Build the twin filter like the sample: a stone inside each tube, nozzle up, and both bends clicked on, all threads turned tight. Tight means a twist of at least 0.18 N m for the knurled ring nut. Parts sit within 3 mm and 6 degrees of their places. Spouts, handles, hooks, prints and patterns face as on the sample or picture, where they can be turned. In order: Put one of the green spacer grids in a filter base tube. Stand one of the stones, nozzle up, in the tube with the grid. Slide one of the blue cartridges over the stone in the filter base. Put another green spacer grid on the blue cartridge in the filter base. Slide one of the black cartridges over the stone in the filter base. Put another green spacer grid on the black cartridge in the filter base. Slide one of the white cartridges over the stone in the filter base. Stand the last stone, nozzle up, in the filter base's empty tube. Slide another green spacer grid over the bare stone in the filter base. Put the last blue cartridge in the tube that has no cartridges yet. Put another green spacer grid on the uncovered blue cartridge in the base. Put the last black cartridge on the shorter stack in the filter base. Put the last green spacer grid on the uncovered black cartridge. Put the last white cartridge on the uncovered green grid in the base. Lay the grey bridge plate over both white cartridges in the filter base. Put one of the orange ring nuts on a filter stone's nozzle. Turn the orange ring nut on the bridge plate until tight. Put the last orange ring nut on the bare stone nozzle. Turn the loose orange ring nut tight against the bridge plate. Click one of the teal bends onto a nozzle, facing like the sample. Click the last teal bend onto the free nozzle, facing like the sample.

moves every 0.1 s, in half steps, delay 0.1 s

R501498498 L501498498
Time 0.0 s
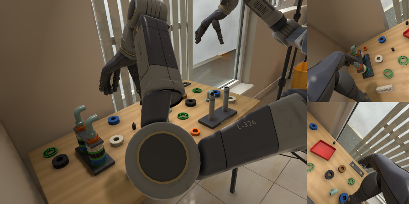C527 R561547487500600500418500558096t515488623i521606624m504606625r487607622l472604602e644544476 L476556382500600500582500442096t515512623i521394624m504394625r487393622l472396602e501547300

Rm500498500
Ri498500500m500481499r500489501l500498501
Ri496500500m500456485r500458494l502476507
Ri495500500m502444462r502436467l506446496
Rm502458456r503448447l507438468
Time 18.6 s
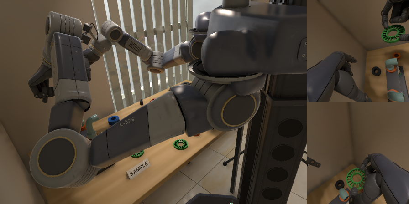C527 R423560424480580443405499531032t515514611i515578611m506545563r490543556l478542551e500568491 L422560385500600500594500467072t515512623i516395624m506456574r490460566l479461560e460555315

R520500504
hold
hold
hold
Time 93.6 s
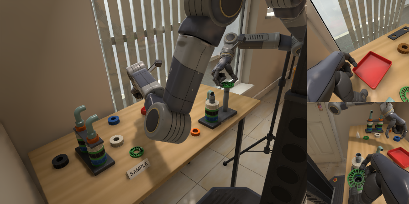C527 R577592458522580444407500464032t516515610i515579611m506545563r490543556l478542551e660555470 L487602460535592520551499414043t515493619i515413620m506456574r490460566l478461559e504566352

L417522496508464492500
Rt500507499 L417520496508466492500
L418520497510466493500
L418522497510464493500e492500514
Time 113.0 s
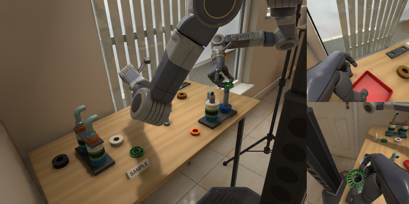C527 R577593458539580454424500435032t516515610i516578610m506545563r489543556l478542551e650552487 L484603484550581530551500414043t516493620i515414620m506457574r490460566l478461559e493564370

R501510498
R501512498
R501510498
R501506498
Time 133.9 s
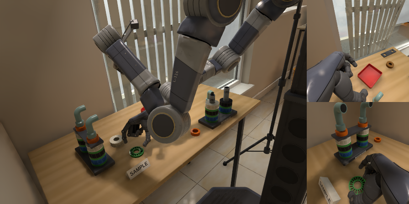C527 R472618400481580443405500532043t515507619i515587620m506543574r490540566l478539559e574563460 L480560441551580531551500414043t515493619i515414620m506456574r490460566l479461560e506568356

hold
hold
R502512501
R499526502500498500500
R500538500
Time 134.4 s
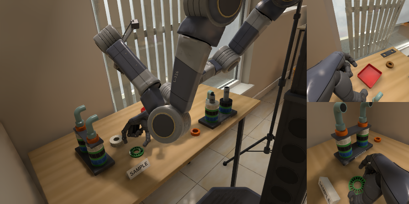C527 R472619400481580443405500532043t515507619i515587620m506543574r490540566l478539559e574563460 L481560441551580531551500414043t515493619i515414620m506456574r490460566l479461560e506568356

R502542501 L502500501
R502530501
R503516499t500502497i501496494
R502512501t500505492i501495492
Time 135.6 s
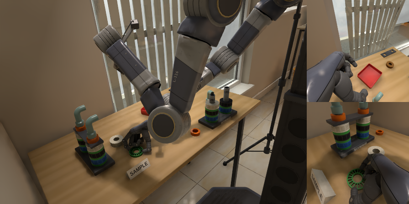C527 R471630400481580443405500531032t516514610i516579610m506543573r490540565l479539558e571562456 L481560442551580531551500414043t515493619i515414620m506456574r490460566l479461560e506568356

Rm500500497r500500497l501501498
Rm500500497l500500498
Rm500500497r500500497l500500498
hold
R504496500m500500497r500501497l500501498
R504492500
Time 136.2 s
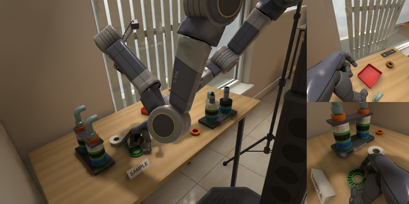C527 R471630400481580443405500531031t516515610i516578610m506543567r490540559l479540554e571562456 L481560442551580531551500414043t515493619i515414620m506456574r490460566l479461560e506568356

R505482502500498500500m500500497r500501498l500501498 L502504496500496500500
R511472505 L496510494500490500500
R525458513500496500500e523504543 L491518490500482500500
R541450520500492500500t501507498m500501499r500501499l500501499 L489526486500476500500
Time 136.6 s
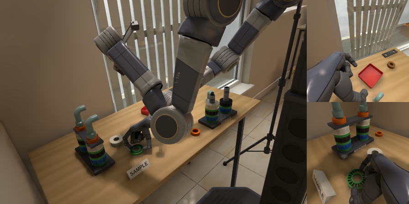C527 R472627401482580443405500531030t515515610i516578609m506544564r490541557l478541552e573562459 L480562441550580533554500416043t515493619i515414620m506456574r490460566l479461560e508569357

R559444530500488500500 L484534482500470500500
R571440538500484500500 L481540479499464502500
R578438541500482500500t500506499m500501500r499501499 L481542479499464502500
R582440543498482499500e570498559 L480542480500464500500
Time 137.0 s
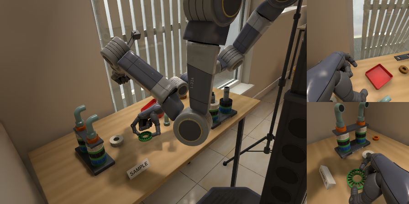C527 R484615408486580442403500523030t516516609i516578610m506544563r490542556l478542551e585565471 L475569437541580544572500431043t515493619i515414620m506456574r490460566l479461560e525575362

R582440543498482499500e566490560 L478544480500464500500
R580440542500482500500e564484557 L477544477497464501500e579496570
R580440542500482500500e563478556 L479542478497462501500e569490557
R581442545501482498500e559470559 L481542479500462500500
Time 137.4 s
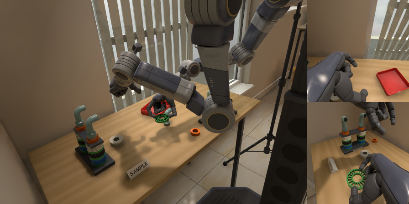C527 R502601417493580440401499511031t516516609i516578610m506545563r490543556l478542551e601564483 L469579433528580553589500454043t515493619i515414620m506456574r490460566l479461560e544576378

R583446545501482498500e559462559 L481544479500464500500
R584450543499482497500e565456555 L478544480499464502500
R586462547499482497500e570450549 L478542480499462502500
R588476548500482500500e578448541 L478542480500462500500
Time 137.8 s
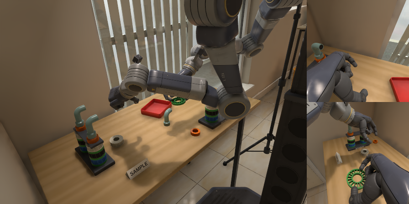C527 R520589427501580440400500498031t516516609i516578610m506545563r490543556l478542551e615557495 L464589429512580559598500480043t515493619i515414620m506456574r490460566l479461560e557572389

R592490549500482500500 L478542480500464500500
R593500552501482498500 L480542480500464500500e525484518
R595504553501482498500 L478542480500462500500e522488510
R595506553498484499500 L478544480500462500500e516488518
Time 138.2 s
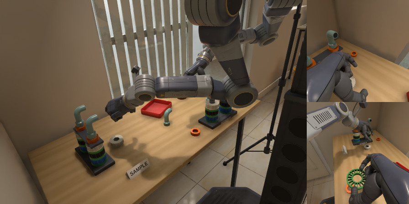C527 R540586438508580441401500486031t516516609i516578610m506545563r490543556l478542551e635546501 L458599425495580560600500509043t515493619i515414620m506456574r490460566l479461560e564568395

R595508553498484499500 L478544480498462499500e511488520
R593508552501482498500 L479542482498464499500e505492518
R587510550501484498500 L479538482499468502500e500494520
R579512544501486498500 L483532484499472502500e497494523
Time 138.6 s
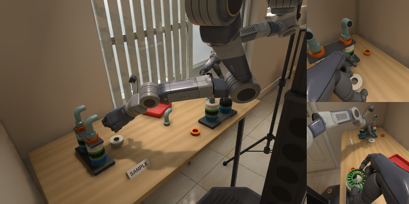C527 R561588450516580442404500474031t516516609i516578610m506545563r490543556l478542551e654538496 L453609421479580556593499537043t515493619i515414620m506456574r490460566l479461560e566566399

R563514535500488500500 L488522488500480500500e496494520
R544516524500490500500 L492514492500488500500e496496514
R523514512 L498508495500494500500
R509510504 L499502497
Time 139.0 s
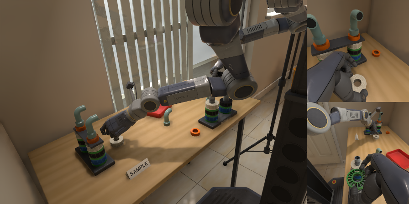C527 R576591458520580443406499465031t516516609i516578610m506545563r490543556l478542551e663534491 L450614418470580552586500551043t515493619i515414620m506456574r490460566l479461560e566565402

R502506501
hold
hold
hold
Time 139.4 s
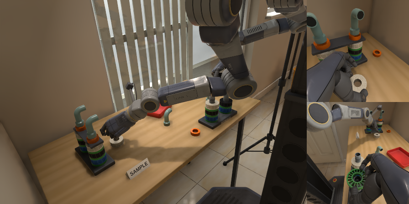C527 R577592458521580443406500465031t516516609i516578610m506545563r490543556l478542551e664534491 L449615418469580551586500551043t515493619i515414620m506456574r490460566l479461560e566565403

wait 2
R498498495 L497500497
Rt500505500i500493497
hold
R499500497
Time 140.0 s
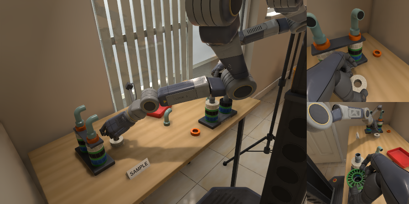C527 R577592458521580444406500465031t516516610i516578609m506545563r490543556l478542551e663534491 L449615418469580551586500551043t515493619i515414620m506456574r490460566l479461560e565565402

hold
R500500500t500509499i501491498 L502508496
L502522496e498508479
R501500498i501491497 L500538496e495516467
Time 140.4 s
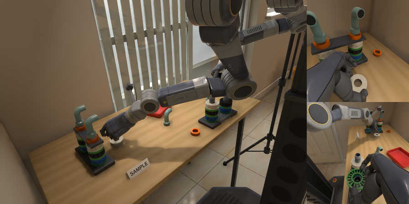C527 R577592458521580444406500465031t516515610i516578609m506545563r490543556l478542551e663534491 L449615418469580551586500551043t515493619i515414620m506456574r490460566l479461560e565565402

R501504498i501490497 L500552496502500501500e490516467
R500508500 L499548497e490512478
R500510500 L501530498
R501510498 L501514498
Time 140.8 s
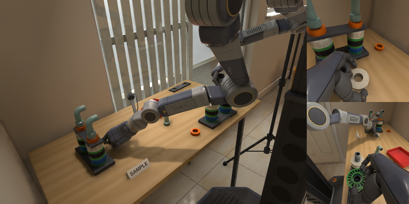C527 R577593459521580444406500465031t516516610i516578609m506545563r490543556l478542551e663534491 L449625418469580552586500551043t515493619i515414620m506456574r490460566l479461560e564568396

R501508498
R501504498
hold
Lt500498497i500504494
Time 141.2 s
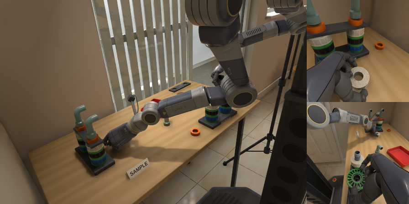C527 R577595459521580443406500465031t516516610i516578609m506545563r490543556l478542551e663535491 L449627418469580552586500551043t515493619i515414620m506456574r490460566l479461560e563568396

Lt501490488i501510487
R501500498 Lt501492495i500502500
Lt500494498i500504501m500500498r500500498l500500498
Lt500493503i501508503m500500497r500500497
